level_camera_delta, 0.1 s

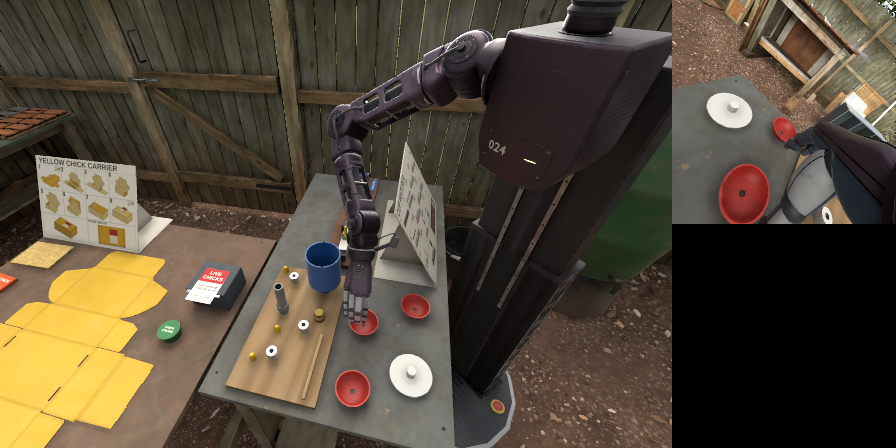R 52 648 455, 2 100 0, -17 0 -99, 81, tips 12 -16 101, 17 87 105, 3 95 103, -11 95 99, -24 92 83. Base. Camera 758, -2 65 76, 100 3 0

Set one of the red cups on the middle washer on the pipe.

R502541499501497502500t500500500i501507497m500499500r500500500l500500500 B500500500
